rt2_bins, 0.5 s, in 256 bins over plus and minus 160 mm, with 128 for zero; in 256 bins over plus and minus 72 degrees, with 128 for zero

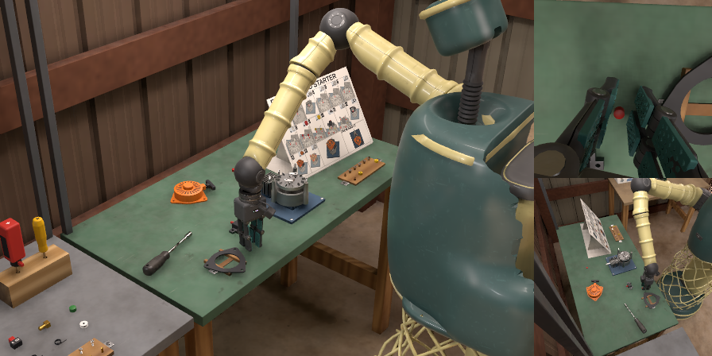R 613 86 31, 0 0 -100, 28 96 0, 22. Base. Camera -509 1472 1279, 53 -69 -50, -79 -61 0

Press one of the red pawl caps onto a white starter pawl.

0 128 128 119 128 128 128 205 128 128 128
